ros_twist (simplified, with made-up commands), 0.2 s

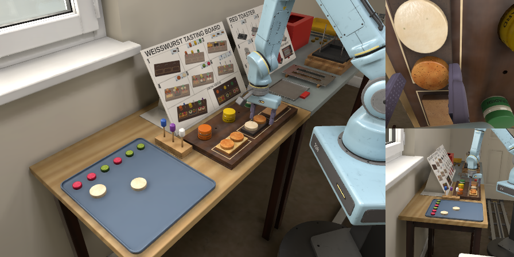R 344 -220 50, 3 6 -100, 84 -55 0, 57. Camera 586 703 647, -3 -82 -57, -100 3 0

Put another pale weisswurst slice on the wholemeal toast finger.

twist: {linear: {x: 0.001, y: -0.001, z: 0.008}, angular: {x: 0.00, y: -0.02, z: 0.00}}
gripper: {position: 0.059}
